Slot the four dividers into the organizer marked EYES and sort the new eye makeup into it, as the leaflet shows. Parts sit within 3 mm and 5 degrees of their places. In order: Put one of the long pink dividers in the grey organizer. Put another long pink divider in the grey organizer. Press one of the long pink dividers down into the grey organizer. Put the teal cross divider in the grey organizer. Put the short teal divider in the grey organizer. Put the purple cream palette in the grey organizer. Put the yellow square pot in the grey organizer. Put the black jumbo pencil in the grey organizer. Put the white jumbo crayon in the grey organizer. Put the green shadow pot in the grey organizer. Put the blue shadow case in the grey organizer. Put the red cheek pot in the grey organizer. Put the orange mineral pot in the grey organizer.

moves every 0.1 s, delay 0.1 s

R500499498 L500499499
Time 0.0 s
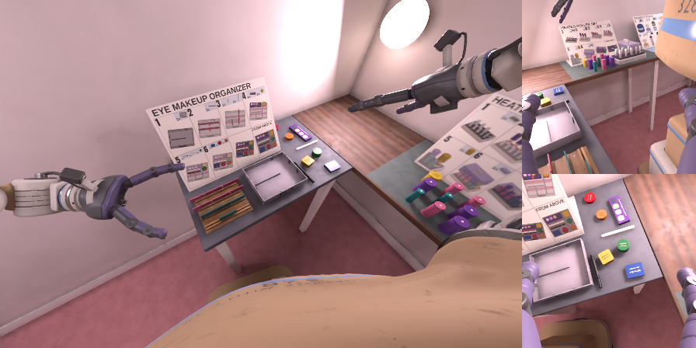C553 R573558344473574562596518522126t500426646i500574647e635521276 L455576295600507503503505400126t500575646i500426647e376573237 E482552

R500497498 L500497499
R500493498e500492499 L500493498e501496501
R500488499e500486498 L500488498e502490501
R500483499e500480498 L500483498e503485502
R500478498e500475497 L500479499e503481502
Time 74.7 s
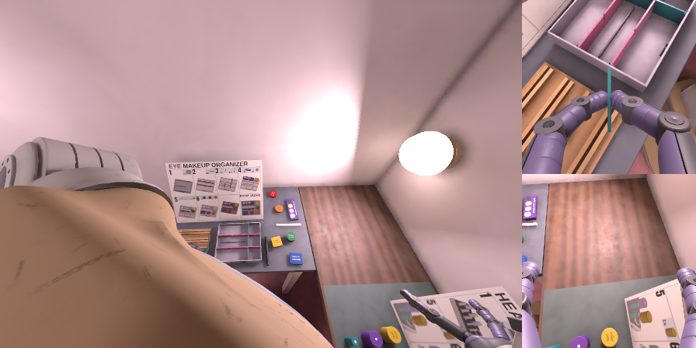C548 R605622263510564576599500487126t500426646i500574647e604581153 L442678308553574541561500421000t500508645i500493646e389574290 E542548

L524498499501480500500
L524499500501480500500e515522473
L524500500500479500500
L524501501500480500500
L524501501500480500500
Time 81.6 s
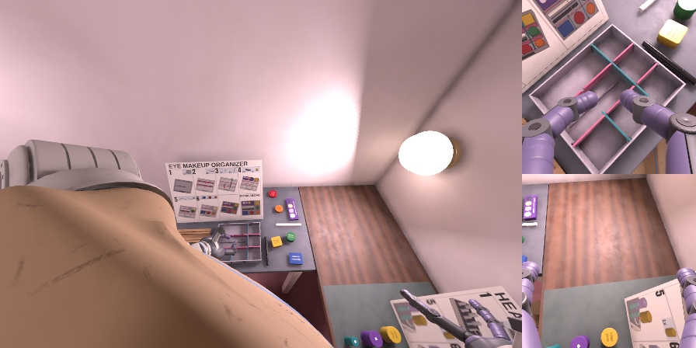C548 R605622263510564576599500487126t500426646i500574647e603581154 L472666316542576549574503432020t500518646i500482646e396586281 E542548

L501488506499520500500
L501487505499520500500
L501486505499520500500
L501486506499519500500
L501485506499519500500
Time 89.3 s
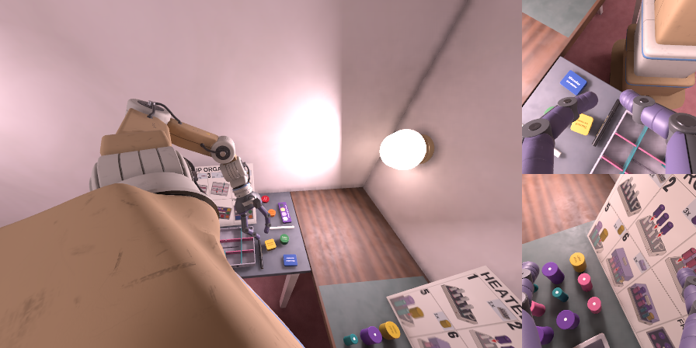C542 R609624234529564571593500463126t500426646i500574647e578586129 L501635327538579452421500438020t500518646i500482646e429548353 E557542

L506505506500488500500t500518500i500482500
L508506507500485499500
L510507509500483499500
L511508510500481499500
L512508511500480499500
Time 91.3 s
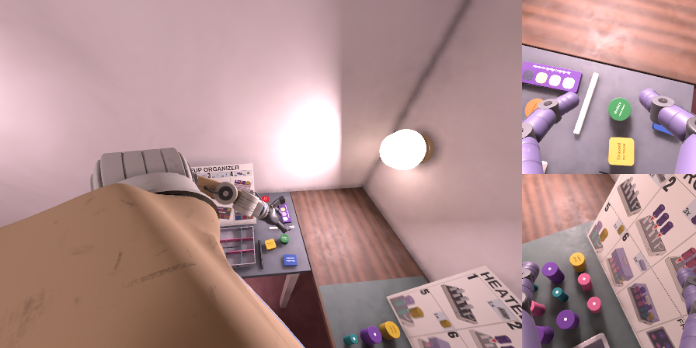C542 R610624234529564571593500463126t500426646i500574647e578586129 L525653351559577525540500408056t500537646i500464646e428578340 E557542

L506508510501480500500e513525484
L506508510501480500500
L506508510501480499500
L504508510501480499500
L503508510501480500500
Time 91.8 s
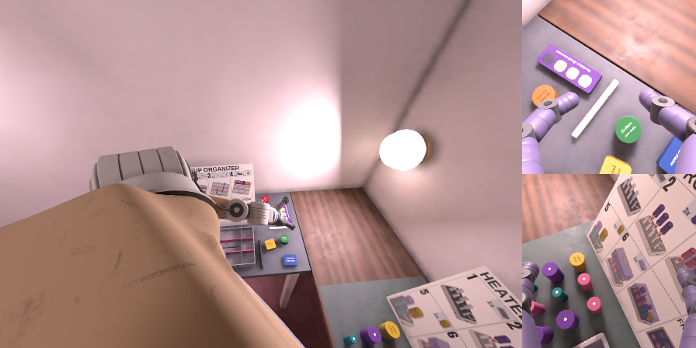C542 R609625234529564571593500463126t500426646i500574647e578586129 L528659357547576545569499428056t500537646i500464646e435592331 E557542

L503508510501480500500
L504508511501480500500e529516493
L504508512502480500500e532513497
R499498500 L504508512502480500500e534511497
L504508511501480500500e535509496
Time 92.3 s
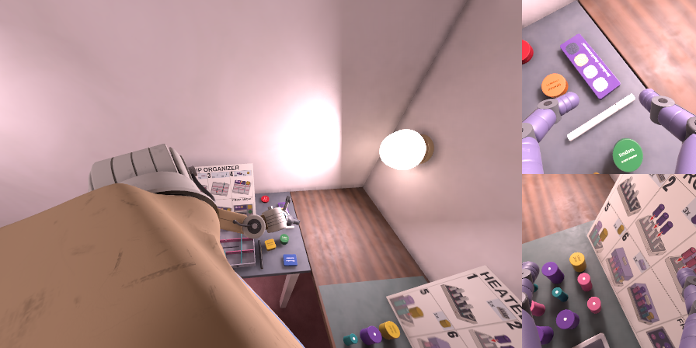C542 R609624234529564571593500463126t500426646i500574647e578586130 L529664363529576559590500456056t500537646i500464646e447601325 E557542

L504508511501480500500
L503508512501480500500
L503507512501480500500
L504508511501480500500
L504507511501482500500
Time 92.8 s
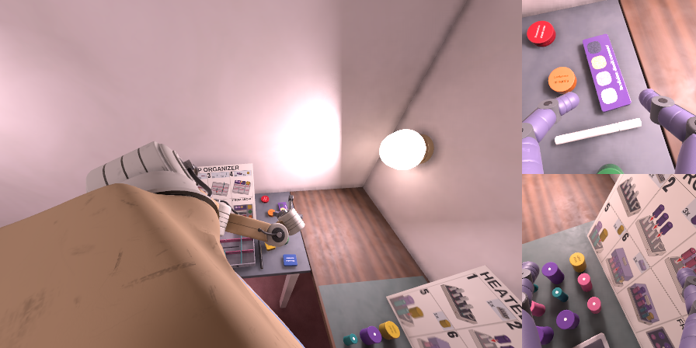C542 R609624234529564571593500463126t500426646i500574647e578586130 L531668370506575566600500491056t500537646i500464646e465605322 E557542

L503506510501484500500
L501504507501488500500
L501503504501491500500
L500501502
hold
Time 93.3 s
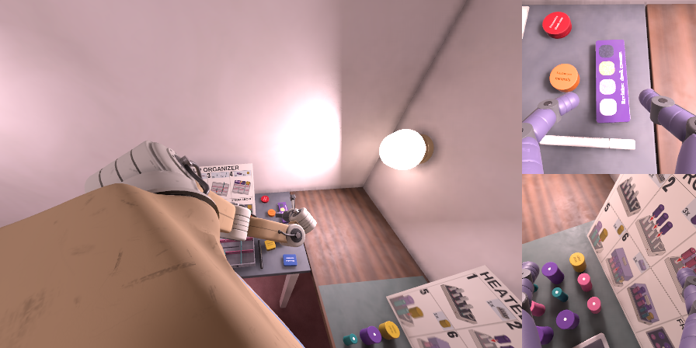C542 R609624234529564571593500463126t500426646i500574647e578586129 L532672373491574567599500514056t500537646i500464646e480605318 E557542

hold
hold
hold
L498499501
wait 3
L500506500
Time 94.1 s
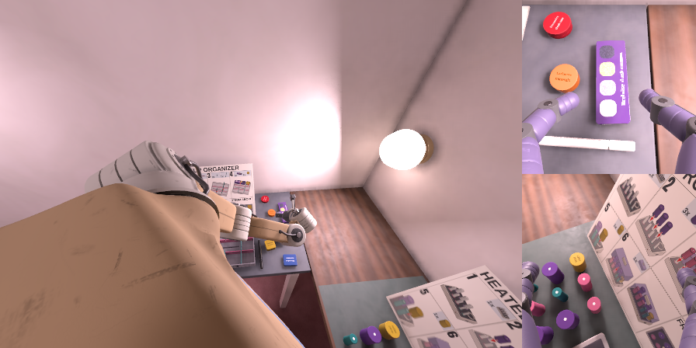C542 R609624234529564571593500463126t500426646i500574647e578586129 L532672374491574567599500514056t500537646i500464646e481605317 E557542

L501513500
L502518500
L501521501
L500521500e518498487
L499518499e519497487
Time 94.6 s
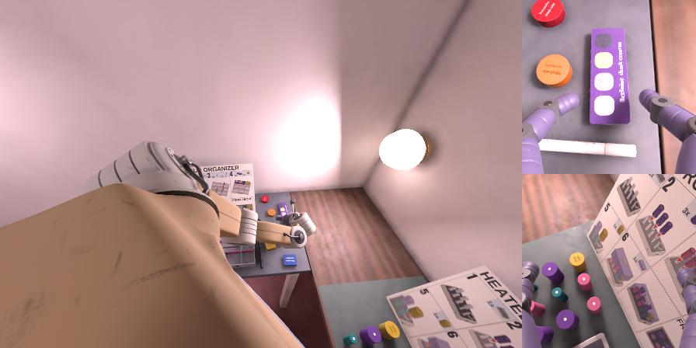C542 R609624234529564571593500463126t500426646i500574647e578586130 L533680374490574567599500514056t500537646i500464646e486605314 E557542

L499514498e516496491
L499509499e513496495
L499504500e508497497
L499501500499501500500
Lt500501500
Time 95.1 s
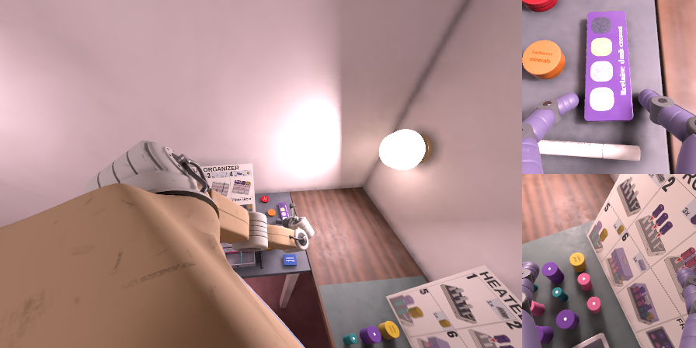C542 R609624234529564571593500463126t500426646i500574647e577586130 L533686374491574567599500514056t500536646i500463646e493604310 E557542

Lt500495500i500505501
Li500505500
hold
Lt500495500
Lt500495500i500505500
Lt500495500i500505500
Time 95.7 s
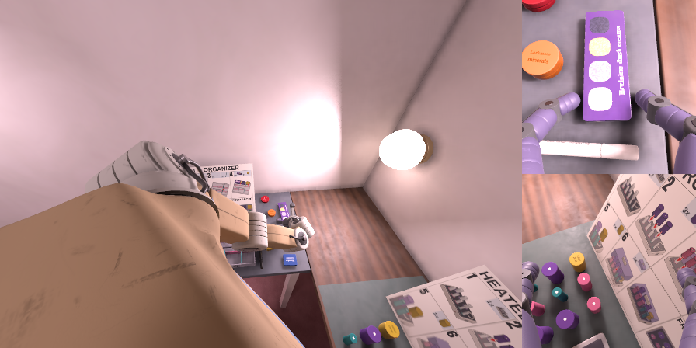C542 R609624234529564571593500463126t500426646i500574647e578586130 L533686374491574566599500513051t500533646i500465646e493604310 E557542

Lt500494499
Lt500494499i500505500
Lt500494500
Lt500495500i500505500
Lt500495500i500500501
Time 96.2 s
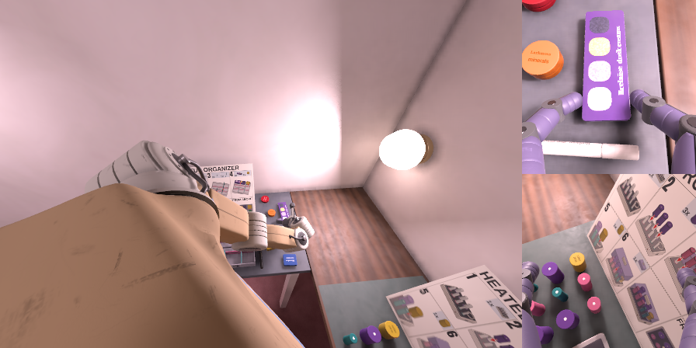C542 R609624234529564571593500463126t500426646i500574647e578586130 L533686374491574566599500513043t500527646i500468646e493604310 E557542

Lt500499500i500501500
Lt500491497i500514497
Lt500483494i500526492
L496500500t500477491i500534488
L497492500t500479492i500532489
L497482500t500478492i500532489
L498471500
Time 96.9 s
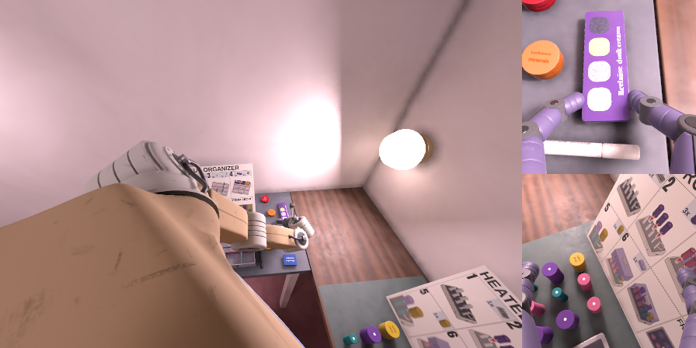C542 R609624234529564571593500463126t500426646i500574647e577586130 L533685374491575566599500513038t500525645i500470646e491604310 E557542

L498467499
L497470498501504500500
L494477496501510500500
L492486494500515500500
L491492493500518500500e459503508
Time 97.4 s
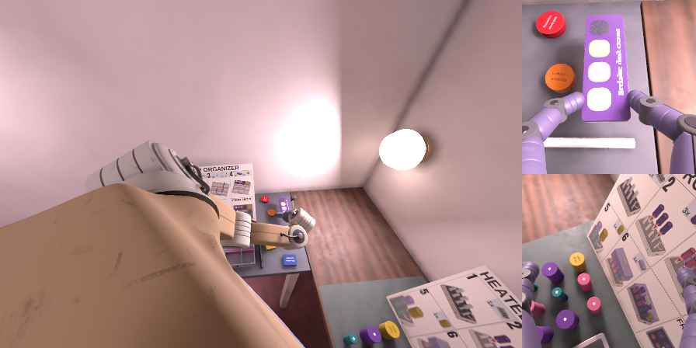C542 R609624234528564571593500463126t500426646i500574647e577586130 L532672373496574567600500507037t500524645i500470646e479607313 E557542

L490497492500520500500
L490498492501521500500
L490498492500520500500
L490497492500520500500
L488497492500520500500
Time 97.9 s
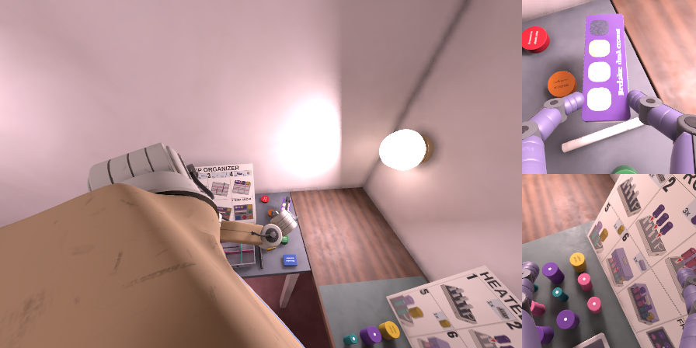C542 R609624234529564571593500463126t500426646i500574647e578586130 L529670369518574564596500473037t500524645i500470646e458608315 E557542

L485497492500521499500e457487507
L481498492500521499500e457483511
L476498491500521499500e457478512
L468499491500520500500e455472514
L459499491500520500500
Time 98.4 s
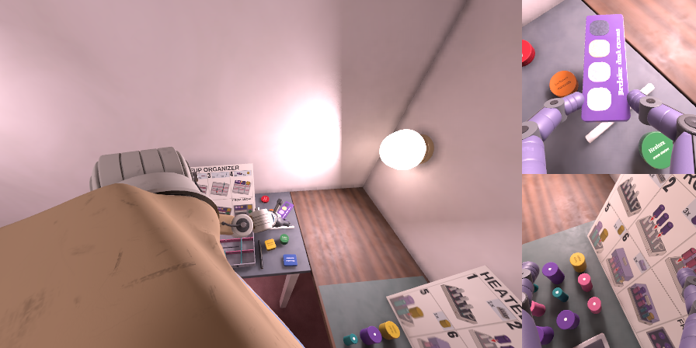C542 R609624234528564571593500463126t500426646i500574647e578586130 L521669364540574554580501440037t500524645i500470646e437601319 E557542

L450499491499519500500
L443499490499519499500
L441500490500518499500
L441500490500518500500e476454515
L441499491500518500500e483457515
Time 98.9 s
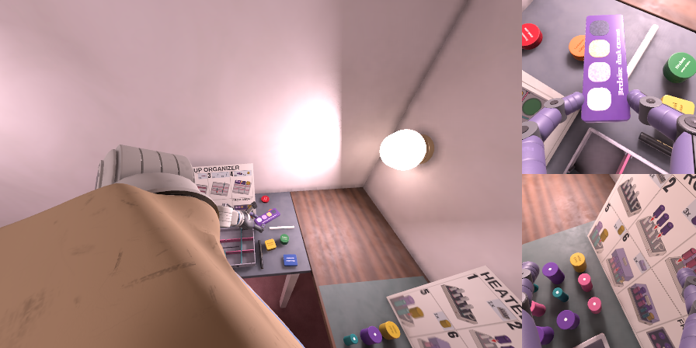C542 R610624234529564571593500463126t500426646i500574647e578586130 L497669359555574538556500417037t500524645i500470646e416579326 E557542

L442499492500518500500e489465512
L441499491500518500500
L441499491501518499500
L446500492501516499500
L451500492501514500500
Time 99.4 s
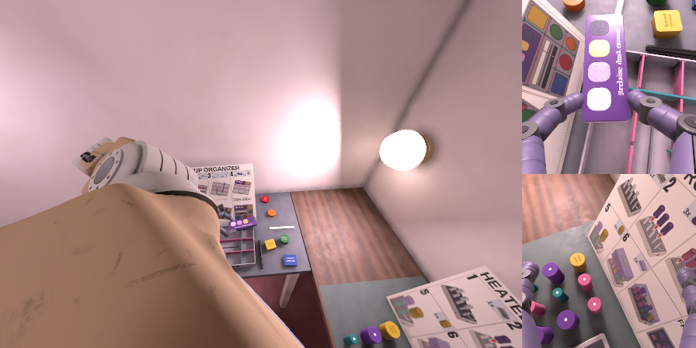C542 R610624234529564571593500463126t500426646i500574647e578586130 L467669354564574517526499404037t500524645i500470646e409562331 E557542

L463499493500511500500
L475499495500508500500
L487499498500504500500t500481494i500529491
L495499499t500488497i500519495
Lt500491498i500515497
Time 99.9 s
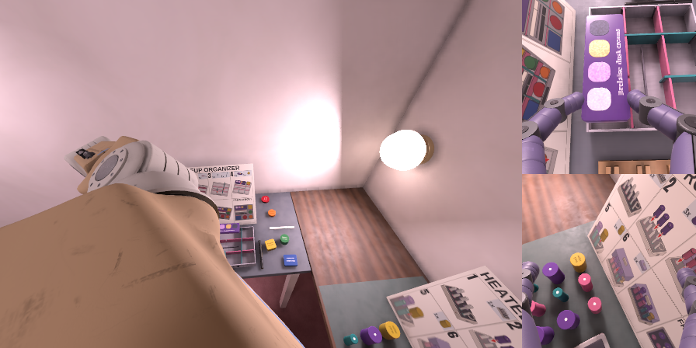C542 R610624234529564571593500463126t500426646i500574647e578586130 L450670351567574505509500400038t500524646i500470646e408561330 E557542

hold
Lt500490497
hold
L501499498
L502499498
hold
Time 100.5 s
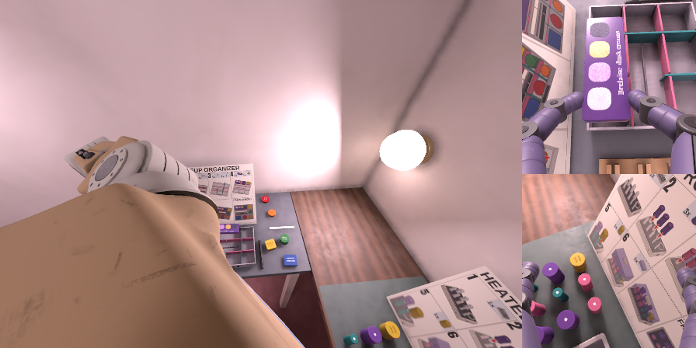C542 R610624234529564571593500463126t500426646i500574647e578586130 L450670351567574506509500400039t500525646i500470646e408561330 E557542

hold
hold
L500504499500500503500
L501510498500500506500
L503514498500500508500
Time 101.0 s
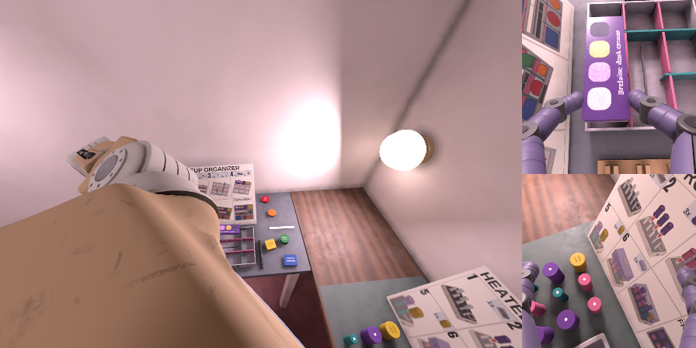C542 R610624234529564571593500463126t500426646i500574647e578586130 L451672351564577505509500400039t500525646i500470646e409562331 E557542

L503516499500500508500t500488496i500519495
L502514499500500506500t500485495i500522493
L501510499t500488496i500518495
Lt500496499i500506499
Lt500501500i500499500
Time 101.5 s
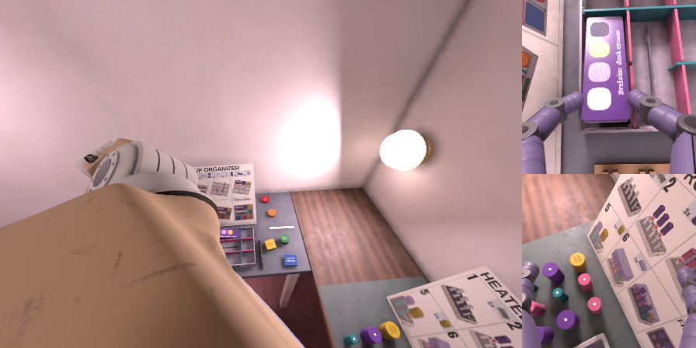C542 R610624234529564571593500463126t500426646i500574647e578586130 L451679351557582506509500400038t500525646i500470646e411565331 E557542

L499499499t500504500i500497500
Lt500505500i500495500
Lt500509500i500494500
Lt500506500i500497500
Li500501500
